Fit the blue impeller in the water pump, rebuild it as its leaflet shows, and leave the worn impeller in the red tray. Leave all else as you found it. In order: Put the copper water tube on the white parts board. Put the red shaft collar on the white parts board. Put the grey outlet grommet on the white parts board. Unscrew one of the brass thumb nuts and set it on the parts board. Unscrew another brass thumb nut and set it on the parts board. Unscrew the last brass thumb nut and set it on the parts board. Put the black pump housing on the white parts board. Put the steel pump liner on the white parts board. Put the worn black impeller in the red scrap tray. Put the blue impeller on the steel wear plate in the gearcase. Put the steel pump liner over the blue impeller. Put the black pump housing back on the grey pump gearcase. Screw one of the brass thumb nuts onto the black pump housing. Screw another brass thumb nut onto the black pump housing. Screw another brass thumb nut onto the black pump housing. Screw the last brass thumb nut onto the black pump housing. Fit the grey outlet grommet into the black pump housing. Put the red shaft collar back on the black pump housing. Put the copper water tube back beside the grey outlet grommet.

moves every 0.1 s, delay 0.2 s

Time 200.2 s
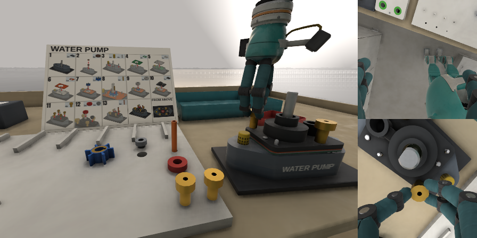C518 R538518324500600500451500413015t500484644i512517646m488516646e609459301 L410447244500600499588501548126t500575645i512426647m488426647e389423182 E471518

R500500499500446500500
R500500499500466500500t500514494
R501500500499488500500
R501500500
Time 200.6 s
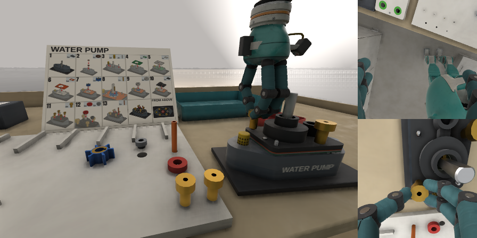C518 R537518324500600501529501404015t500484645i512516646m488516646e609460302 L410448244500600499588501548126t500575645i512426647m488426647e389423182 E471518

hold
Rt500511496i500492497m500491497
R501500500500501500500t500504499i500497499m500497499
R501500500500505500500t500499500i500501500m500501500
R501500500500518500500t500498500i500502500m500502500
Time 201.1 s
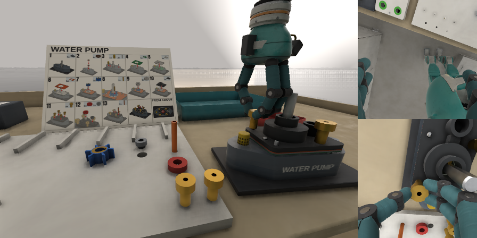C518 R537518324500600500534500406015t500484645i512516646m488516646e609460302 L410447244500600499588501548126t500575645i512426647m488426647e389423181 E471518

R501500500500531500500t500498500i500502500m500502500
R501500500501544500500
R501500500501554499500i500501500
R501500499500558500500t500500499e499494499
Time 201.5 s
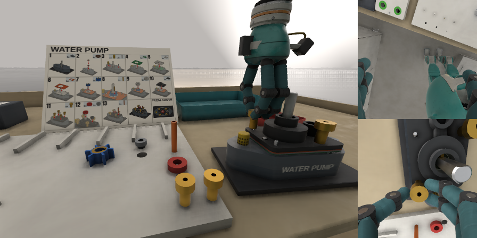C518 R538518324500600500500500400021t500481645i512519646m488519646e609460301 L410447244500600499588501548126t500575645i512426647m488426647e389423181 E471518

R501500500500558500500m500499499
R501500500501558500500
R500500499501559500500
R500500499500559500500m500499500
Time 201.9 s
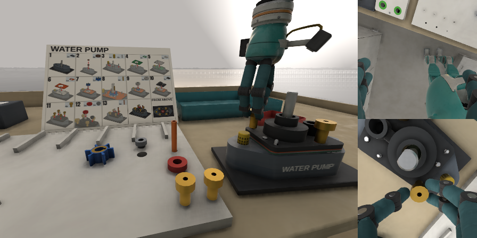C518 R538518324500600500417500445021t500481644i512519646m488520646e610458301 L410447244500600499588501548126t500575645i512426647m488426647e389423182 E471518

R500500499500554500500
R500500500500534500500
hold
R500500500500502500500
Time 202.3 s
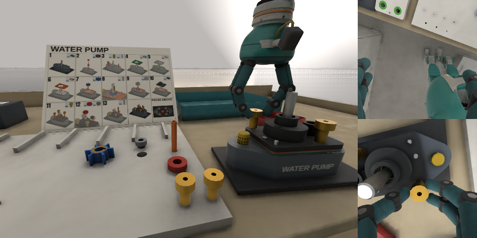C518 R538518324500600500401500515021t500481644i512519646m488520646e610458301 L410447244500600499588501548126t500575645i512426647m488426647e389423182 E471518

hold
hold
R500499500500499500500t500501501i500497500m500497500
R500499500500498500500t500502501i500496500m500496500
R500500500500497500500m500501500
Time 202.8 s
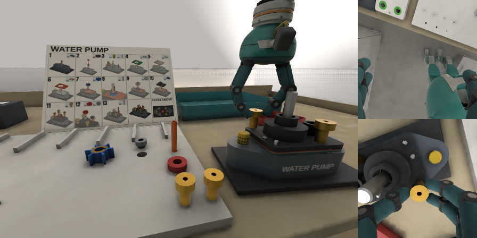C518 R538518324500600500401500517021t500481644i512519646m488519646e610458301 L410447244500600499588501548126t500575645i512426647m488426647e389423182 E471518

R501500500500494500500t500502499i500498499m500498499
R501500500500484500500t500508497i500494498m500493498
R500500500500471500500t500512495i500490496m500489496
R500500501499457500500t500509496i500491497m500491497e498499501
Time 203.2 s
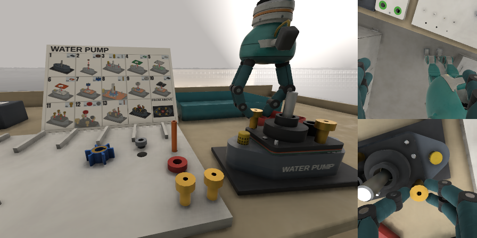C518 R538517324500600500401500511019t500482645i512518647m488519646e610458301 L410447244500600499588501548126t500575645i512426647m488426647e389423182 E471518

R500500501499447500500t500510496i500491497m500490497
R500500501500443500500t500511496i500490497
R500500500500441500500t500512496i500489497m500489497
R500500500500442500500t500513495i500488496m500488496
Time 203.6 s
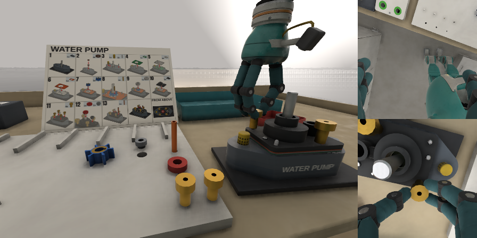C518 R538518324500600500412500453017t500483644i512517646m488518646e610458301 L410447244500600499588501548126t500575645i512426647m488426647e389423181 E471518

R499500500499442500500t500514494m500487495
R499500500499441500500e499500501
R500500500500446500500
R500500500500466500500
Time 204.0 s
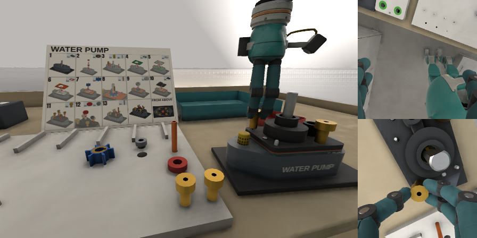C518 R538518324500600500493500400016t500484644i512516646m488517646e609460302 L410447244500600499588501548126t500575645i512426647m488426647e389423181 E471518

hold
R501500500
R501500500500500500500
hold
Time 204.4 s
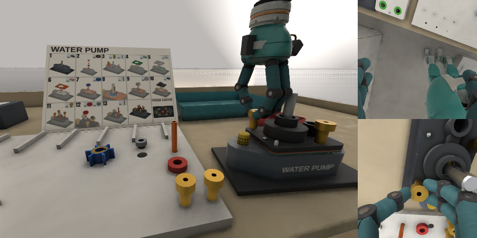C518 R538518324500600500534500406016t500484644i512516646m488517646e609460302 L410448244500600499588501548126t500575645i512426647m488426647e389423182 E471518

Rt500511496i500491497m500491497
R501500500500501500500t500504499i500497499m500497499
R501500500500505500500t500499500i500501500m500501500
R501500500500517500500t500498500i500502500m500502500
R501500500500531500500i500502500
R501500500500544500500
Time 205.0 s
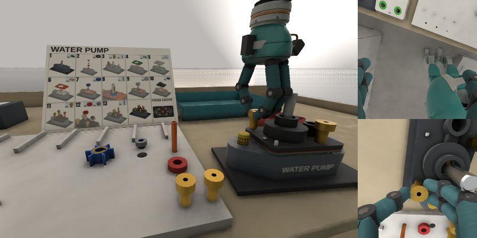C518 R538518324500600500522500402019t500482645i512517646m488519646e609460301 L410448244500600499588501548126t500575645i512426647m488426647e389423181 E471518

R501500500501554500500
R501500499501558500500
R500500499500558500500e500495499
R500500500500559500500
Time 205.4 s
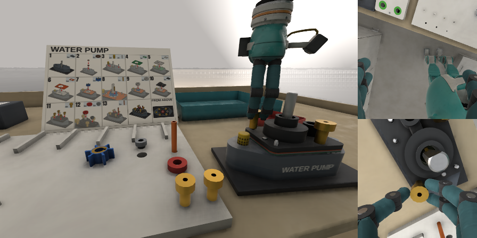C518 R538518324500600500459500409021t500481645i512519646m488520646e610460301 L410448244500600499588501548126t500575645i512426647m488426647e389423181 E471518

R500500500500559499500i500501500
R501500499500558499500
R500500499501555500500
R500500500501534500500
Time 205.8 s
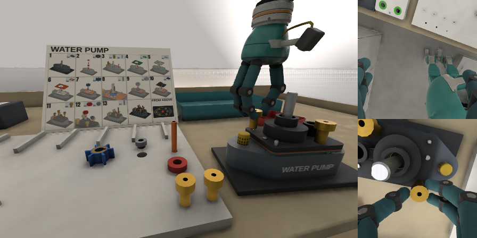C518 R538518324501600500401500486021t500481645i512519646m488520646e610458301 L410447244500600499588501548126t500575645i512426647m488426647e389423182 E471518

R500500500500512500500
hold
hold
R500500500500499500500t500503501i500496500m500497501
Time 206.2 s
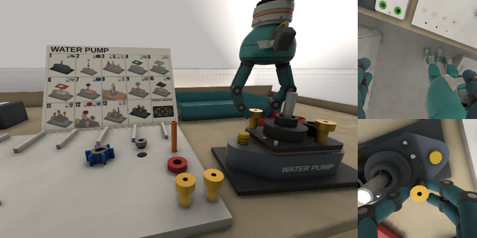C518 R538518324500600500401500517022t500481645i512520647m488520646e610458301 L410447244500600499588501548126t500575645i512426647m488426647e389423182 E471518

R500499500500498500500i500495500m500496500
R500499500500497500500t500500501i500499500m500499500
R500500500500494500500t500505497i500495498m500496498
R501500501500484500500t500512494i500491496m500492496
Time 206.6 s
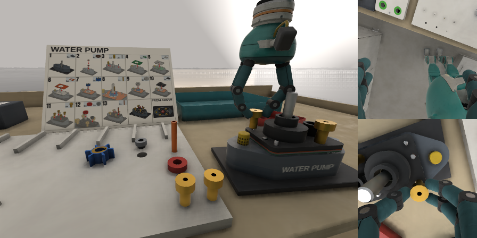C518 R538518324500600500401500514019t500482646i512519647m488518647e610458301 L410447244500600499588501548126t500575645i512426647m488426647e389423181 E471518

R500498501500471501500t500516493i500487495m500489496
R500497501500457501500t500514494
R500497501500447500500t500514494i500487495m500489496e500499500
R499497501500443500500m500488496
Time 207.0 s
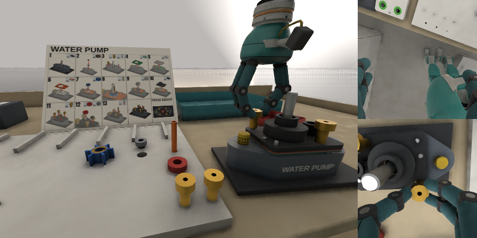C518 R538518324500600500402500481015t500485644i512517646m488517646e610458301 L410447244500600499588501548126t500575645i512426647m488426647e389423181 E471518

R499497500500442500500
R499497500500441500500t500514494
R499497500499442500500e499499501
R499497500499441500500
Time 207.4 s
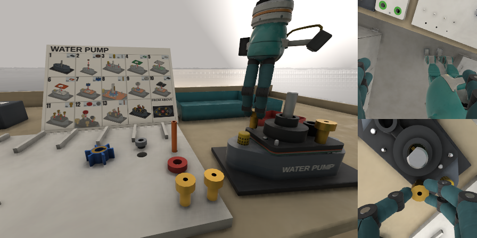C518 R538517324500600500450500413015t500485644i512517646m488516646e610459301 L410447244500600499588501548126t500575645i512426647m488426647e389423181 E471518

R499497499500445500500
R500497499500467500500
R501498499500488500500
hold
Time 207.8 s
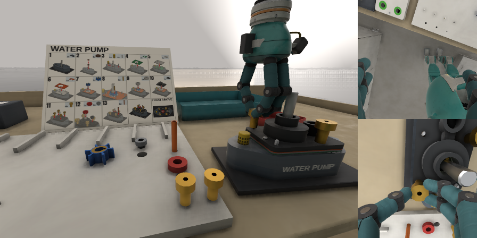C518 R538517324500600500532500405015t500484645i512516646m488516646e609460302 L410447244500600499588501548126t500575645i512426647m488426647e389423181 E471518

hold
R501499500500501500500t500511495i500492497m500492497
R501501500500505500500t500504499i500497499m500497499
R501501499500518500500t500499500i500501500m500501500
R501500499500532500500t500498500i500502500m500502500
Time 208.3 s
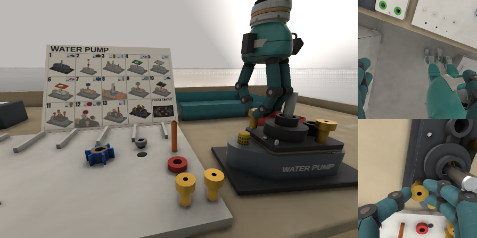C518 R538517324500600500534500406015t500484645i512516646m488516646e609460301 L410447244500600499588501548126t500575645i512426647m488426647e389423181 E471518

R501501500500545500500t500498500i500503500m500502500
R501501500500553500500i500502500
R501500499500558500500m500501500e499494499
R501500499500558500500i500499500
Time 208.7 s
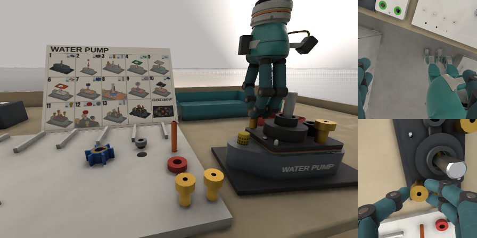C518 R538518324500600501479500402021t500481645i512519646m488519647e610460301 L410447244500600499588501548126t500575645i512426647m488426647e389423182 E471518

R501499500500559500500
R501500499500558500500t500499500i500499500
R500500499500559499500i500501500
R500500499500554499500i500501500
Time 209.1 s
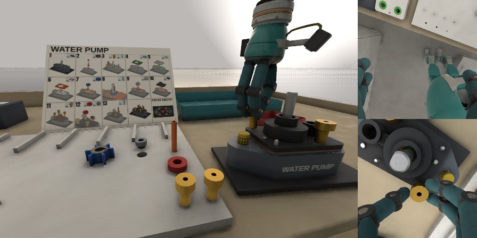C518 R538518324500600500417500445021t500481645i512519646m488520647e610458301 L410447244500600499588501548126t500575645i512426647m488426647e389423182 E471518

R500500500500534500500
Ri500499500
hold
hold
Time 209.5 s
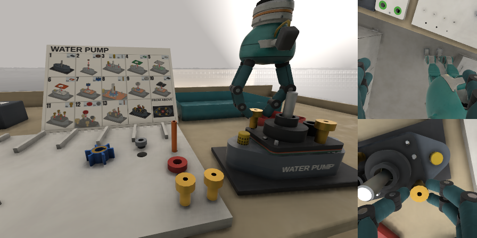C518 R538518324500600500401500515023t500480645i512520646m488520647e610458301 L410447244500600499588501548126t500575645i512426647m488426647e389423182 E471518

Rt500504500i500496500m500495500
R500499500501498500500
R500499500501497500500t500503499i500498499m500498499
R500500500500495500500t500508497i500494498m500494498
R500499500500484500500t500513494i500490496m500490496
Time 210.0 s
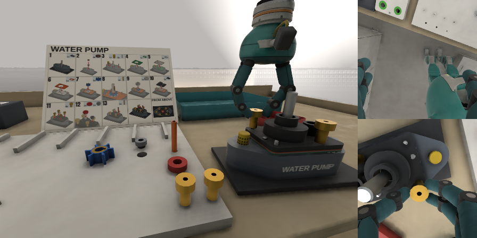C518 R538517324500600500401500514019t500482646i512518647m488518647e610458301 L410447244500600499588501548126t500575645i512426647m488426647e389423182 E471518

R500498500500471500500t500513494i500489496m500490496
R500497501499457500500t500514494i500487496m500489496
R500496501499447500500t500515494i500486496m500488496e499496500
R500496500500442500500i500486495e499497500
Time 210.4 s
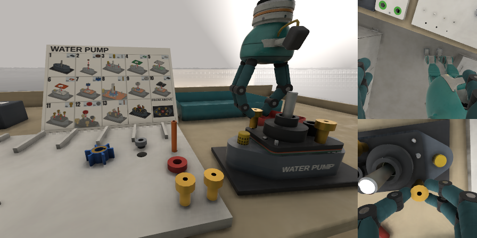C518 R538517324500600500402500482017t500484645i512518646m488517646e610459301 L410447244500600499588501548126t500575645i512426647m488426647e389423182 E471518

R500497500500441501500
R499498500500441501500
R499498500500442500500
R500498500500442500500
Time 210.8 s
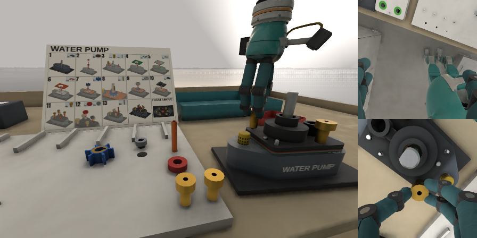C518 R538517324500600500451500413016t500484645i512517646m488516646e610459301 L410447244500600499588501548126t500575645i512426647m488426647e389423181 E471518

R500498499500446500500
R500498499500466500500
R501498500500488500500
R501498500
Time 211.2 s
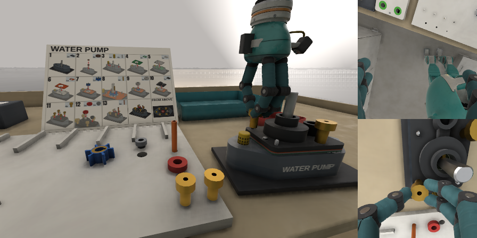C518 R538517324500600500529500404015t500484645i512517646m488516646e609460301 L410447244500600499588501548126t500575645i512426647m488426647e389423181 E471518

hold
Rt500511496i500490497m500492497
R501500500t500504499i500497499m500497499
R501501500500505500500t500499500i500501500m500501500
R501501500500518500500t500498500i500502500m500502500e500496499
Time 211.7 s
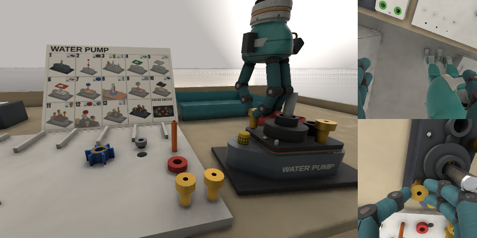C518 R538517324500600500534501406016t500483645i512517646m488516646e609460301 L410447244500600499588501548126t500575645i512426647m488426647e389423181 E471518

R501501500500532500500t500498500i500502500m500502500
R501501500500545500500i500502500
R501501499500553499500i500501500
R501500499500557499500
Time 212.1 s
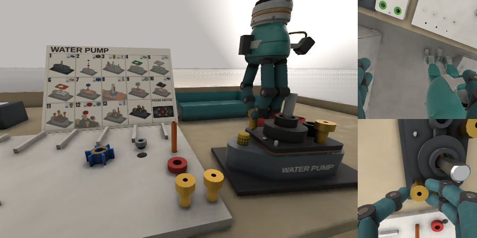C518 R538518324500600501499501400021t500481645i512519647m488520647e609459301 L410448244500600499588501548126t500575645i512426647m488426647e389423181 E471518

R501500499500558500500
R501500499500559500500t500499500m500501500e502495498
R501500499500558500500
R500499500501558500500
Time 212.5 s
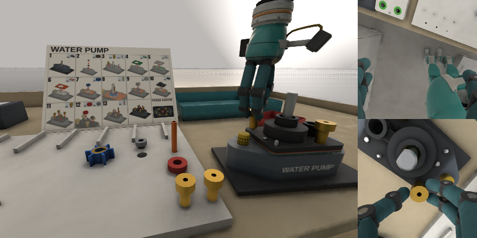C518 R538518324500600500416500445022t500481645i512520647m488520647e610459301 L410448244500600499588501548126t500575645i512426647m488426647e389423181 E471518

R500499500501554500500t500499500
R500500500500534500500
R500500500500512500500t500499500
hold
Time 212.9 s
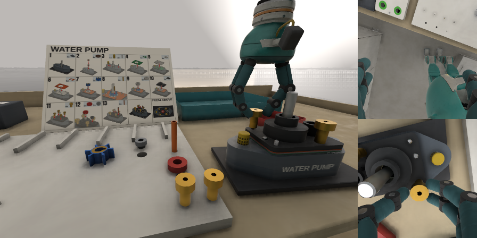C518 R538517324500600500401500512024t500480645i512520647m488520647e610458301 L410447244500600499588501548126t500575645i512426647m488426647e389423182 E471518

hold
R500500500500499500500t500504500i500496500m500495500
R500500500500498500500t500503499i500498499m500497499
R500500500500497500500t500508497i500494498m500493498
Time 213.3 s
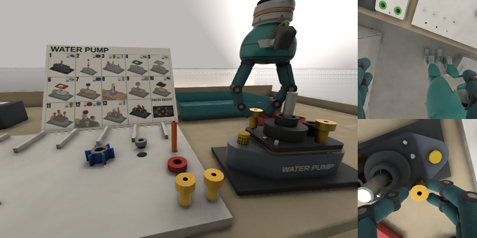C518 R538517324500600500401500517024t500479645i512520647m488520647e610458301 L410447244500600499588501548126t500575645i512426647m488426647e389423182 E471518

R500500500500494500500t500512495i500490496m500490496
R500499500499484500500t500515494i500488496m500488496
R500498500499471500500t500513495
R500497500500457500500t500514495i500488496m500488496
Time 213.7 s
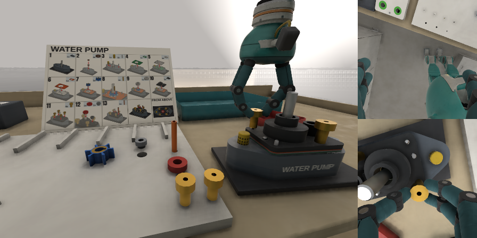C518 R538518324500600500400500503015t500484644i512517646m488516646e610458301 L410447244500600499588501548126t500575645i512426647m488426647e389423182 E471518

R500496500500447500500
R500497500500442501500t500514494e500497499
R500497500500442501500
R500497500500442500500
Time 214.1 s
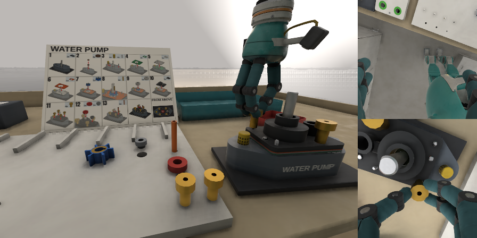C518 R538517324500600500425500434015t500484645i512516646m488516646e610458301 L410447244500600499588501548126t500575645i512426647m488426647e389423181 E471518

R499498500500441500500
R499497500500442500500
R500497499500446500500
R500498499500466500500
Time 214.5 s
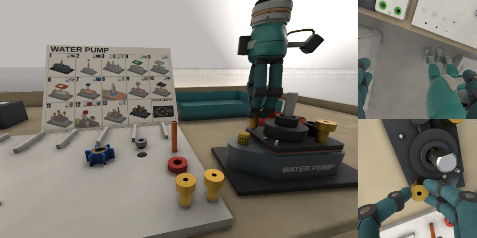C518 R538517324500600500493500400015t500484645i512516646m488516646e610459301 L410447244500600499588501548126t500575645i512426647m488426647e389423181 E471518

hold
R501497500500498500500
hold
hold
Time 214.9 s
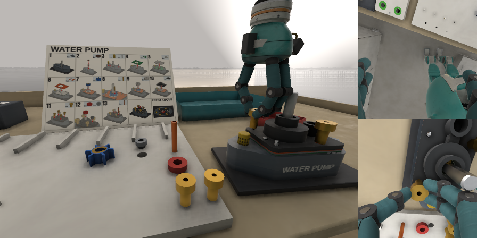C518 R537517324500600500534500406015t500484645i512516646m488516646e609460301 L410447244500600499588501548126t500575645i512426647m488426647e389423181 E471518

R501499500500502500500t500511495i500491497m500491496
R501501500500505500500t500504499i500497499m500497499
R501501500500517500500t500499500i500501500m500501500
R502500500500532500500t500498500i500502500m500502500e500496499
R502500500500545500500t500498500i500503500m500502500
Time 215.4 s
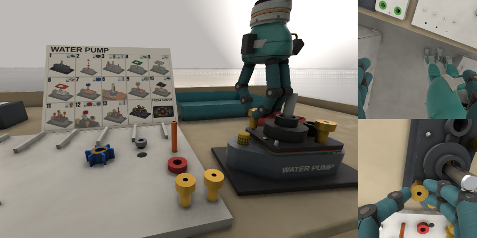C518 R537517324500600500528500404016t500483645i512516646m488517646e609460301 L410447244500600499588501548126t500575645i512426647m488426647e389423181 E471518

R501500499500554500500
R501500499500557500500
R501500500500558499500i500499500
R500500500500558499500i500499500e499496500
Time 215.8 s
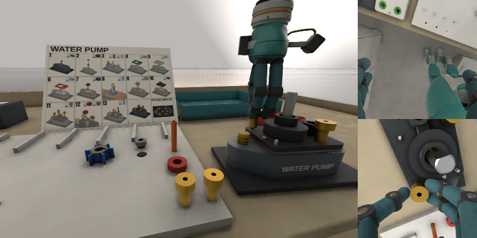C518 R538517324500600500469500405021t500481645i512519646m488520647e610459301 L410447244500600499588501548126t500575645i512426647m488426647e389423182 E471518

R500500499500558500500
R500500499501559500500
R501501499500555500500
R500500500500534500500
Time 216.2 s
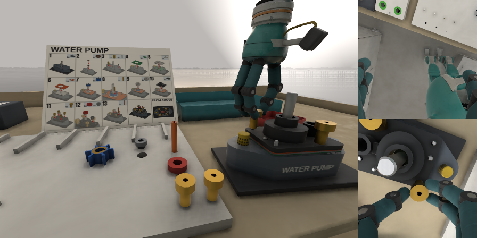C518 R538518324500600500403500475021t500481645i512519646m488520647e610458301 L410448244500600499588501548126t500575645i512426647m488426647e389423181 E471518

R500499500
R500499500500502500500
hold
hold
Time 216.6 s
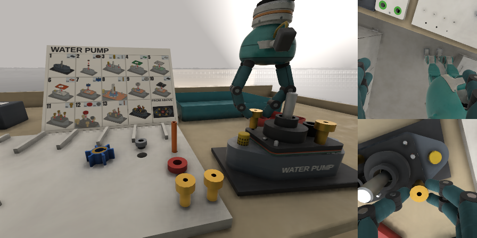C518 R538518324500600500401500516021t500481645i512519646m488520647e610458301 L410448244500600499588501548126t500575645i512426647m488426647e389423181 E471518

R500500500500499500500t500503500i500501500m500496500
R500500500500498500500t500503499i500498499m500497499
R500500500500497500500t500508497i500494498m500494498
R500500500500494500500t500508497i500493498m500494498
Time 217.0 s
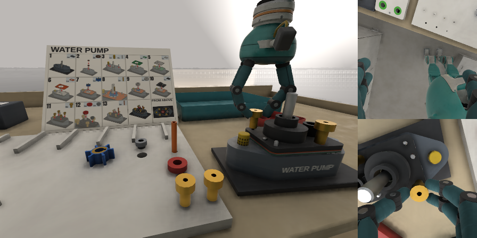C518 R538518324500600500401500516020t500482645i512519646m488518647e610458301 L410448244500600499588501548126t500575645i512426647m488426647e389423181 E471518

R500499501500484500500t500508497m500493498
R500498501500471500500t500509496i500492498m500492497
R500498500500457500500
R500497500500447500500t500510496i500490497m500492497
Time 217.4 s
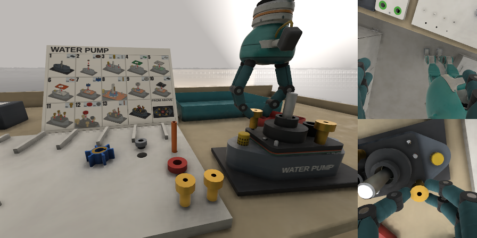C518 R538518324500600500400500503017t500483644i512518646m488517646e610458301 L410448244500600499588501548126t500575645i512426647m488426647e389423181 E471518

R500497501500443500500t500512496i500489497m500491497e500498500
R500498501499442500500t500513495i500488496m500490496
R499500500499441500500t500514494m500489496
R499500500500441501500
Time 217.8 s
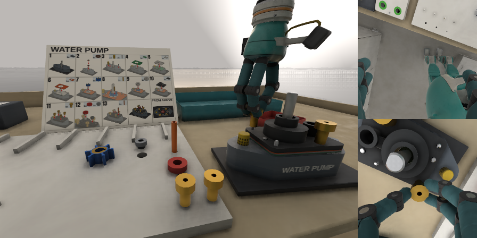C518 R538517324500600500432500426016t500484644i512517646m488516646e610459301 L410448244500600499588501548126t500575645i512426647m488426647e389423181 E471518

R499500500500442501500
R499500500500446500500
R499500500500466500500
hold
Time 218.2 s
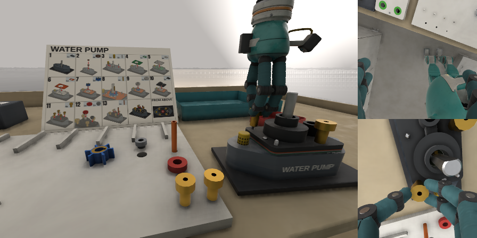C518 R538517324500600500504500400015t500485644i512517646m488516646e610460301 L410447244500600499588501548126t500575645i512426647m488426647e389423181 E471518

Rt500511496i500490496m500491497
Rt500508497i500491497m500493498
hold
Rt500509497
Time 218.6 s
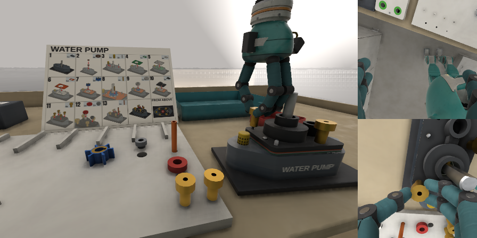C518 R538517324500600500534500406015t500484644i512517646m488516646e609460301 L410447244500600499588501548126t500575645i512426647m488426647e389423182 E471518

R500499500
R500498500e499496500
R500497500
hold
